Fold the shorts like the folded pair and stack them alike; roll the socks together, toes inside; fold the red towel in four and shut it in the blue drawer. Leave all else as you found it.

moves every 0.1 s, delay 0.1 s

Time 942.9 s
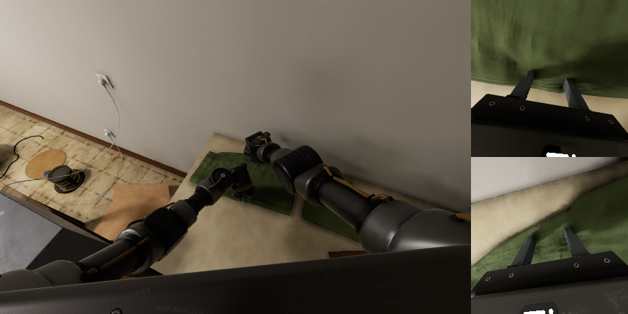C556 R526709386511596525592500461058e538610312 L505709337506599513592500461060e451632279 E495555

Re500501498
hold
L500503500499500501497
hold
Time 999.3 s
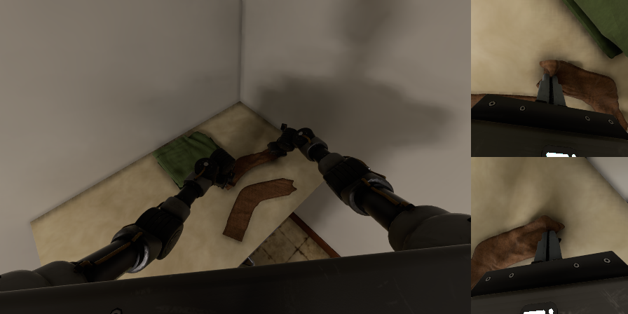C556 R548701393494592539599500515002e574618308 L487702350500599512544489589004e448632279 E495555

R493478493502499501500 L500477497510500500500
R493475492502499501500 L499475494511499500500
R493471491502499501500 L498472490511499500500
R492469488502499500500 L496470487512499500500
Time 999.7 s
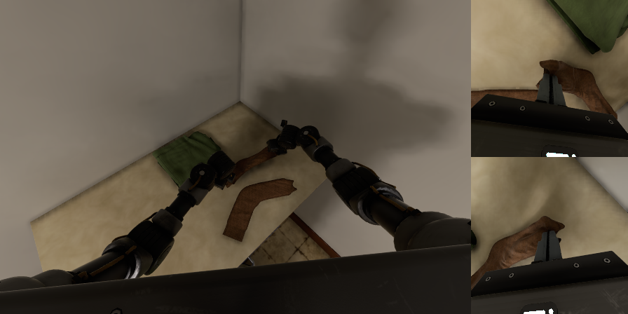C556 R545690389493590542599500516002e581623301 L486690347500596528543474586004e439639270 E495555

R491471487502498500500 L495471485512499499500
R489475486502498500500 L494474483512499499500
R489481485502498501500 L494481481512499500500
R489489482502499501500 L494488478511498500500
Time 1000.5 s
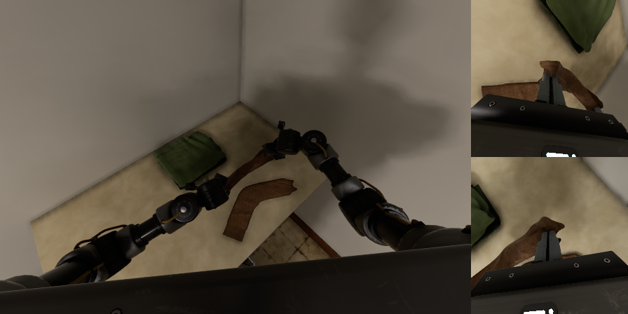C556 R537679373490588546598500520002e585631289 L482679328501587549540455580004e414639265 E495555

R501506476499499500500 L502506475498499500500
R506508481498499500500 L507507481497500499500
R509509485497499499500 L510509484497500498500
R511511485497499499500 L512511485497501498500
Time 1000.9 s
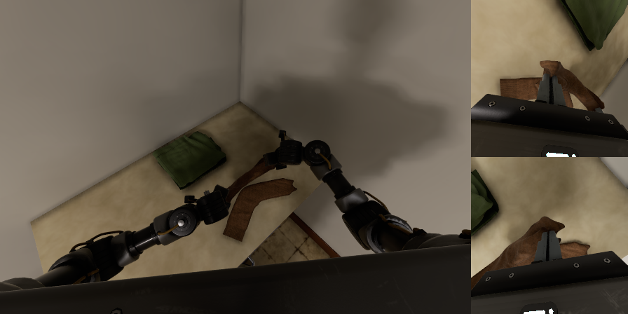C556 R538681365490589545598500522002e586634283 L483681320501589546539457582004e412639263 E495555

R512512485497500499500 L512512485497501499500
R512513485 L512513486497500499500
R513514486498500500500 L513514486497500499500
R513514488498500500500 L512513488498500499500
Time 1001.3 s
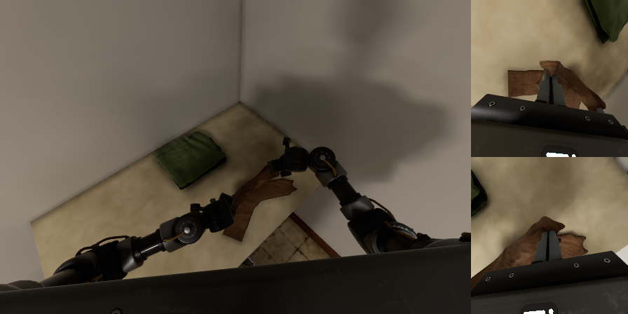C556 R543686358491590542598500522002e589635279 L488686314503591542539460583004e415641261 E495555

R509509493 L508508492
R503504497499500499500 L503503498499500499500
hold
R499499500
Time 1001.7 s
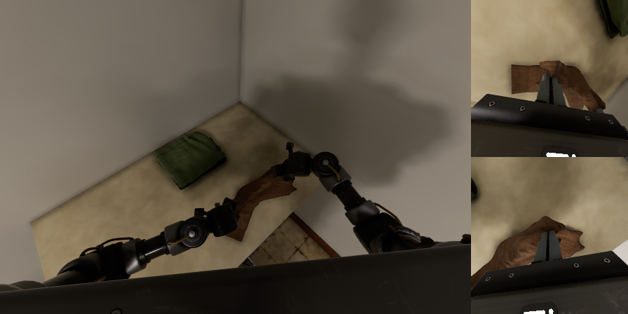C556 R546689356491591540598500522002e592636275 L491689311504591540539461584004e416641260 E495555

hold
hold
hold
hold
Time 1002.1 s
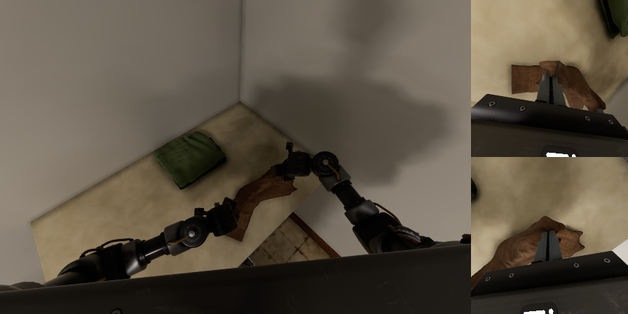C556 R546689356491591540598500521002e592636276 L491689311504591540538461584004e417642260 E495555

R503505496499499500500 L504505495498500500500
R507510491497499500500 L508510490495500501500
R510514488496500499500 L510513488493500501500
R511516488495500499500 L511515488492500501500
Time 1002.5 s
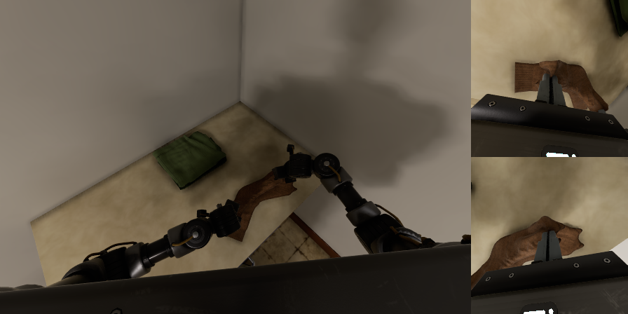C556 R548692353491592537597500522002e593636275 L493692309503593536539465586004e420643257 E495555

R510519488494500498500 L509519489491500501500
R508520490494500498500 L508520491490500501500
R506520492493500498500 L506521492488500501500
R506519494493500499500 L505520493487500501500
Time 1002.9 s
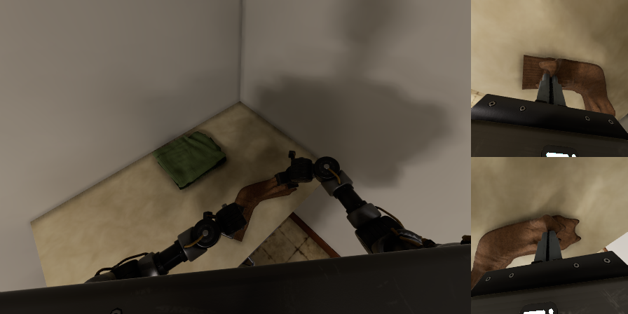C556 R552701349494596528598500522002e593636274 L497701304502598520539481590004e433646248 E495555

R505518495493500499500 L504519494488500501500
R504516497494500498500 L503516496490500501500
R501509499 L501510498494500500500
L500504499497500500500
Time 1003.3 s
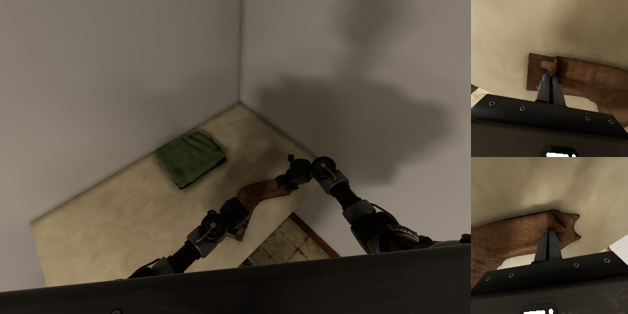C556 R553707347495598521598500522002e590636276 L498707302501600507540494592004e441646245 E495555

hold
hold
hold
R504500501500500500514 L499500497500500500512
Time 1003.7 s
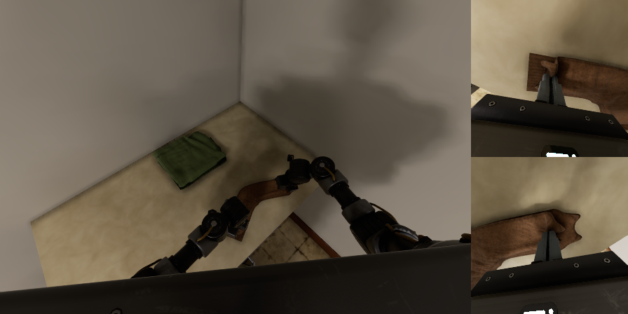C556 R553707347496598521598500522002e590636277 L498708302501600505539495592004e443646245 E495555

R508500502500500500534 L497500493500500500532
R511500502 L496500490
R510500501500500500540 L496499490500500500527
R510499502499500500532 L496499491501500500500
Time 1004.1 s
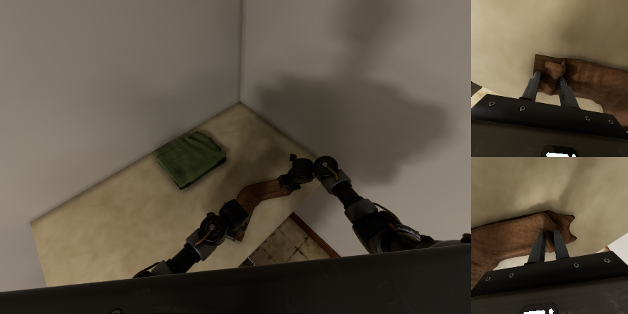C556 R557707348496598521598500522025e592635277 L497708299501600505539495592043e441647243 E495555

R509498502 L496498492502500500500
R507495502498500500500 L496495493504500500500
R505492502497500499500 L496491493505500500500
R504488502497500499500 L496487494505500499500
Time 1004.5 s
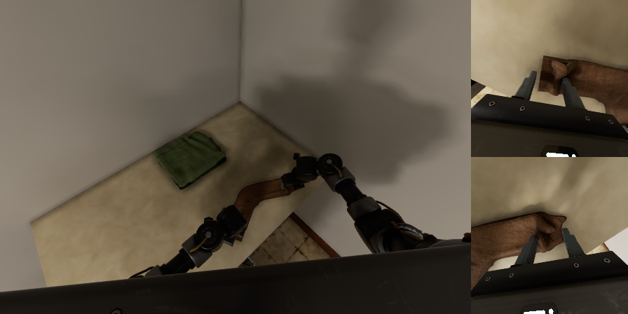C556 R560706348495598518598500522050e593634278 L495706296501600509540491591050e437647241 E495555

R503487501497500499500 L496484495505500499500
R502487500497500499500 L497483497504500499500
R501487500 L498485498504500500500
R501492500499500500500 L499491499
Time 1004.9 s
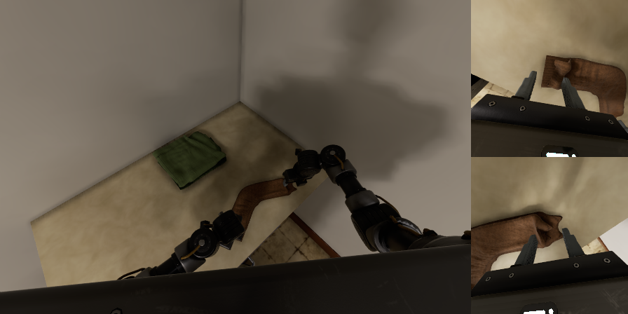C556 R561700349497599514598500522050e591633282 L494699294502599516539484591050e430647241 E495555

R501497500
hold
hold
hold
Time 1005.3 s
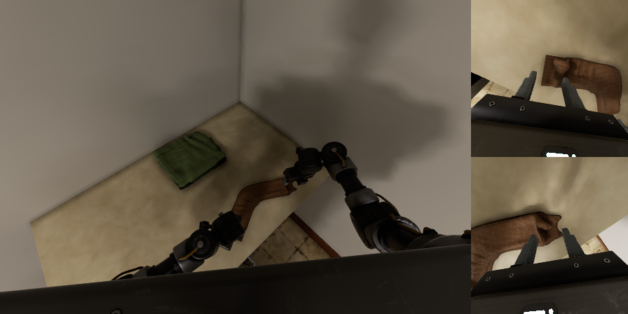C556 R561699349497599514598500522050e590633283 L494698294501598518539483590050e428647242 E495555

R499501501499500500500 L494496497501502500500
R498502501497500499503 L489493495503503500500
R497502501497500499500 L485492493504504501500e480499497
R496502501497500499505 L485492494504505501500e480498498
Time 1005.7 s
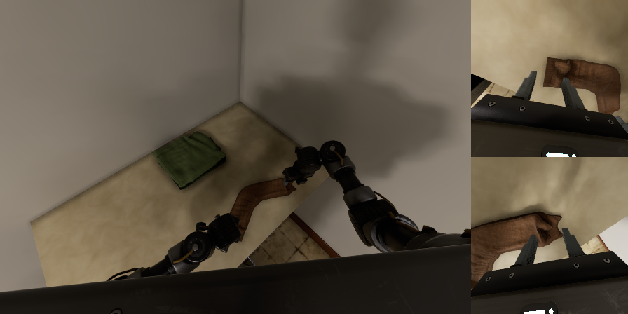C556 R561700349497599511598500522053e589632284 L491696293502598520542481589050e425647241 E495555

R497503501497500499500 L484492493504505501500e477497499
R498503502496500499500 L483492492504505501500
R498503501496500499500 L481492492505506501500
R498503501496500499505 L480491492505506501500
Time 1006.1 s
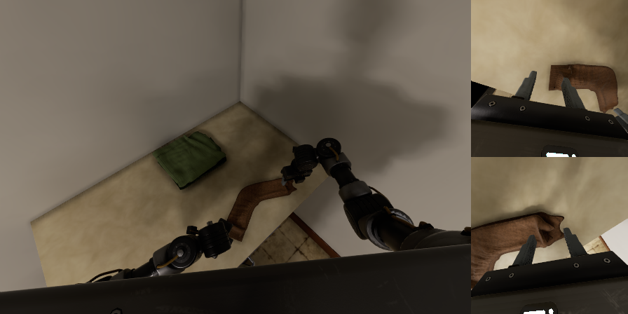C556 R560701350499600506598500522055e586631289 L483692289502596527550475583050e412645242 E495555

R498504500496500499500 L479492492506506501500
R498505500496500499500 L478493491505506502500
R499505500 L476494492504507503500
R500505500499500500500 L476494491502507503500
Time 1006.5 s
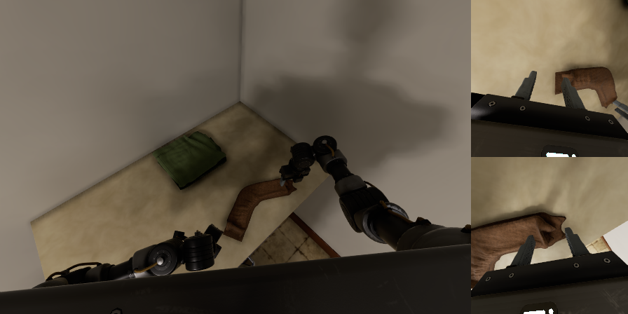C556 R559703350500600501598500522060e584629292 L475689286503594534557471577050e401641246 E495555

R501506499499500500500 L476495490501507504500
R501506500 L476495489501506504500
R500505500 L476496491501506505500
R500506500 L477497493501506505500
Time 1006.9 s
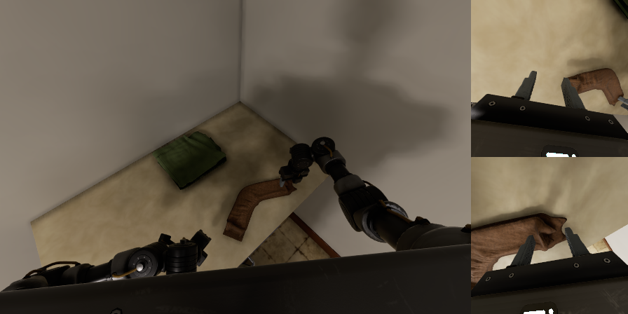C556 R559705350500600500598500522060e584629293 L465687283501593536565472570050e390636247 E495555

R500506500 L478497493500506504500
R500506500 L479497494500505503500
R500505500 L481498493500505503500
R500505499 L482498495501504503500
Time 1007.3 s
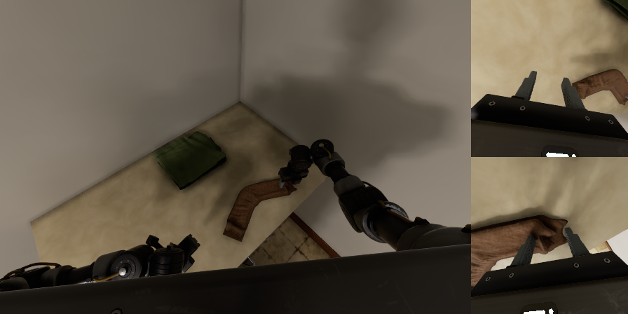C556 R559708350500600500598500522060e584629292 L455686280499593536573476564050e380631246 E495555

R500505500 L483499495501504503500
R500505500 L484500496501504503500
L490500497
hold
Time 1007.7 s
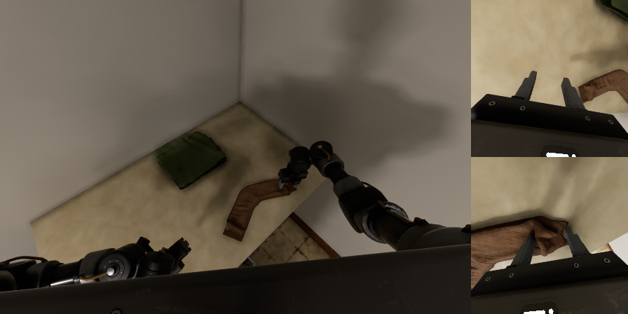C556 R559709350500600500598500522060e584629292 L449685278497593538577478560050e375627249 E495555

hold
hold
hold
R498501499500500500491
R496501499500500500481
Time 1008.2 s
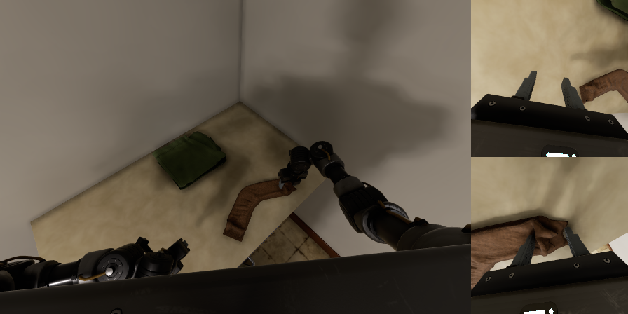C556 R559709350500600500598500522060e584629292 L449685278497593538577478560050e375626249 E495555

R494501499
R494501499500500500472
R495501499
R496501498500500499490
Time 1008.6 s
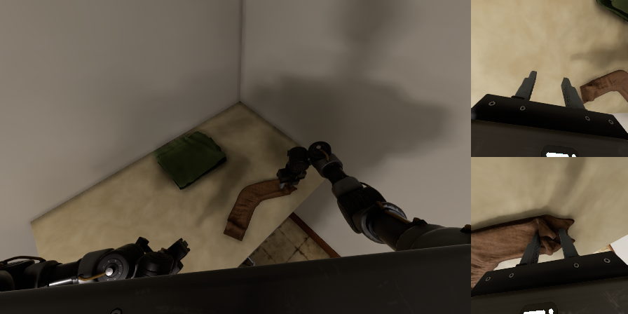C556 R557709350499600500598501522031e583630292 L449685278497593538577478560050e375626249 E495555

R495501498 L500500500
R495501498500500500490
R495501498500500500500
R496501499
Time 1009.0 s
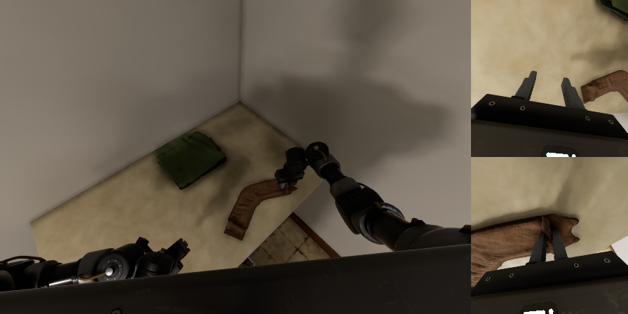C556 R555709349500600500598500522011e582630292 L449685278497593538577478560050e375626249 E495555

R497501499
hold
hold
R499501500500500500495
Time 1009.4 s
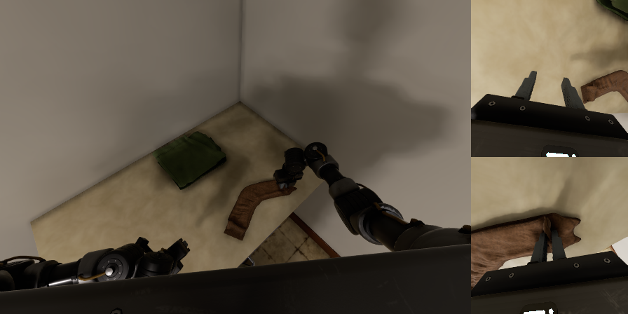C556 R554709349500600500598500522011e581630291 L449685278497593538577478560050e375626249 E495555

R499501500500500500495
hold
hold
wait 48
R498496499501500496500
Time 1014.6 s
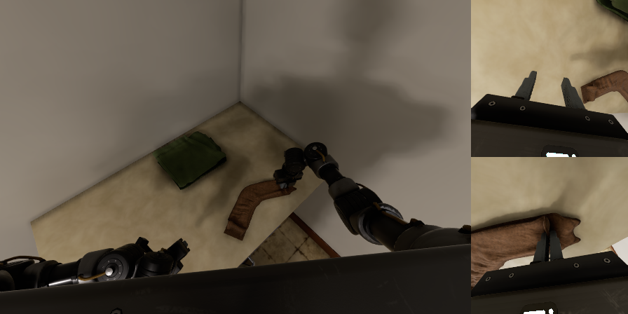C556 R554709349500600500598500522005e581630291 L449685278497593538577478560050e375626249 E495555

R497491499502500492500
R495488499503500489500
R495487500503500488500
R494490499503500487500
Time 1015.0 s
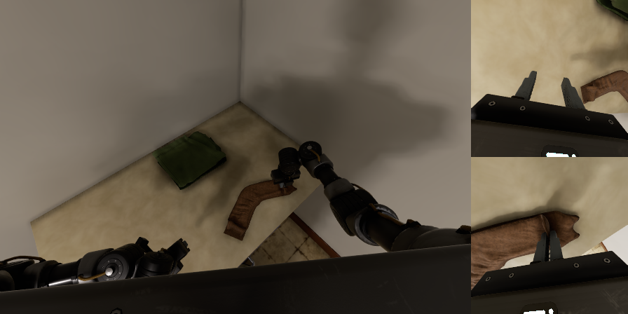C556 R552706348512599503597488522005e579631291 L449685278497593538577478560050e375626249 E495555

R495493499503500486500e482504497
R494496498503500484500
R493498498503500484500
R492499498504500484500
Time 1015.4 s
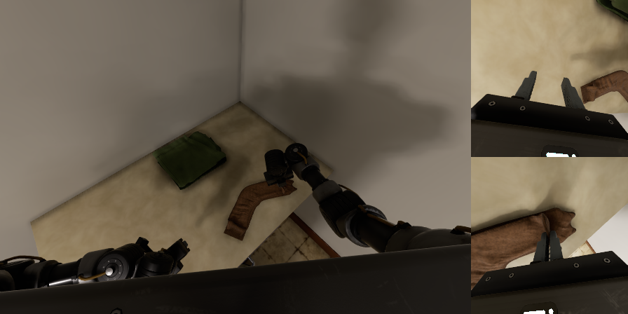C556 R550703348532595507592467521004e572633290 L449685278497593538577478560050e375626249 E495555

R492499498504500483500
R491500498504500483500
R492499498504500484500
R493500498503500485500
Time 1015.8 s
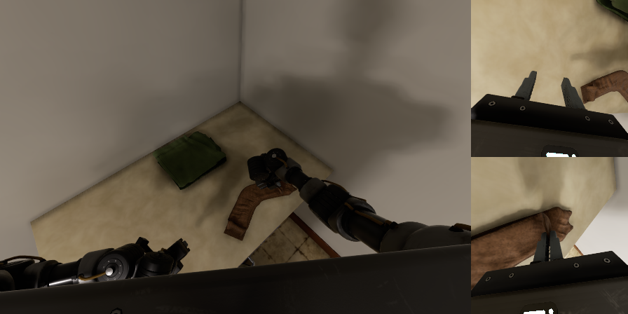C556 R547703347553584512582445518004e565631294 L449685278497593538577478560050e375626249 E495555

R493501498503500486500
R493502498503500487500
R494504498503500487500e470489510
R494504499503500488500e467489508
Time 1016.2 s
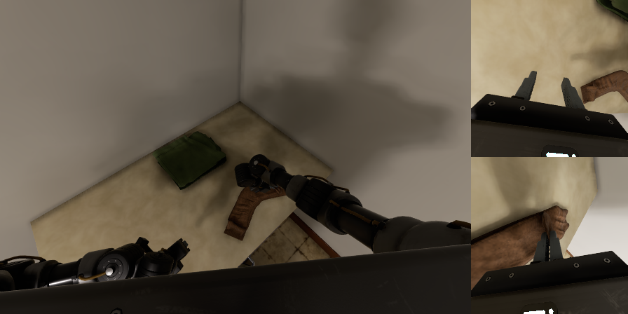C556 R544704346569571515569429516004e555628297 L449685278497593538577478560050e375626249 E495555

R494504499503500490500e470491504
Re481495501
hold
R501500500500500500500
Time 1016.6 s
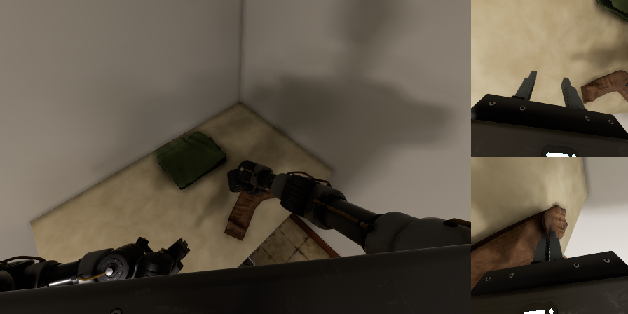C556 R542705346577562517560421513004e544624300 L449685278497593538577478560050e375626249 E495555

hold
hold
R501498501500500500513
R502495501500500500523
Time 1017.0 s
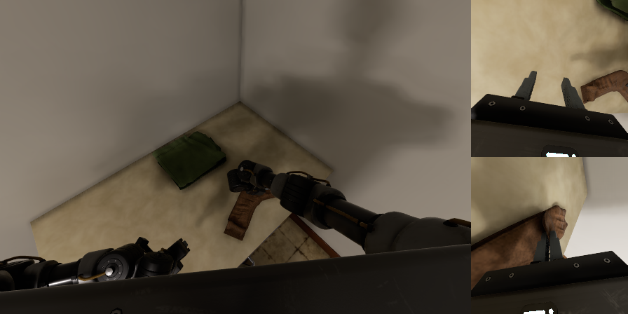C556 R542705346577562517560421513004e543624300 L449685278497593538577478560050e375626249 E495555

R501494500500500501500
R497493499499500502511
R489492497499500503500
R482490495499500504500
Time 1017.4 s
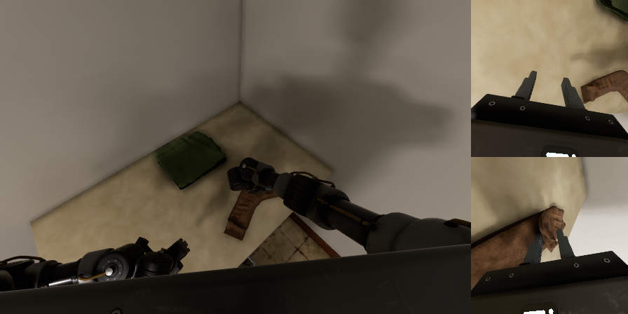C556 R541702346575564517562423514029e546625299 L449685278497593538577478560050e375626249 E495555

R483489495498500507500
R491489498497500510503
R504488500497500515500
R513487502496500518500
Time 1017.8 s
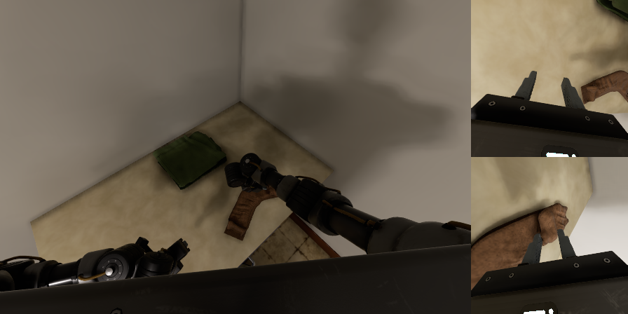C556 R537697345565575515573434517032e552630295 L449685278497593538577478560050e375626249 E495555

R521488504496500518500
R523490505495500519503
R522495504496500518500
R520500504496500517500
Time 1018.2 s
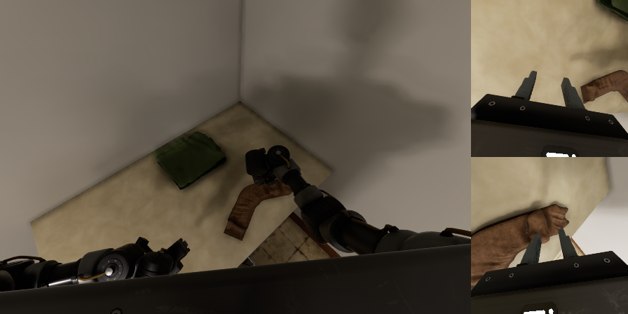C556 R544693346545589510587454520035e559635287 L449685278497593538577478560050e375626249 E495555

R519503504496500515500e512507486
R518505503497500515500e510505489
R517507503498500514500e508503494
R515509503497500513500e507501499
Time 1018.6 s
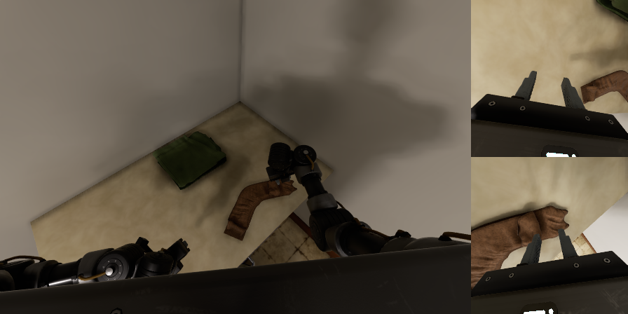C556 R552695348524597506595476521035e563638282 L449686278497593538577478560050e375626249 E495555

R514510503497500511500
R513510503497500511500
R513512503498500511500e510499501
R512512502498500510500e510499501
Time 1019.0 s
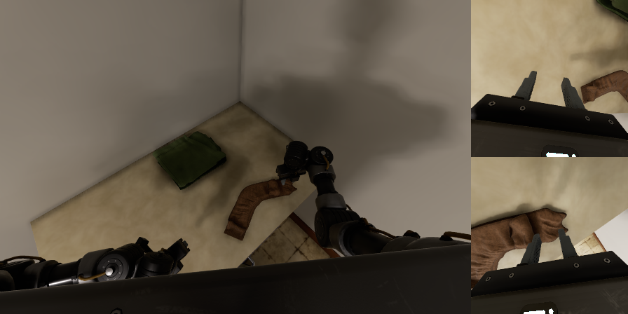C556 R558699349507600501597493522035e567638282 L449685278497593538577478560050e375626249 E495555

R508508501
hold
hold
hold
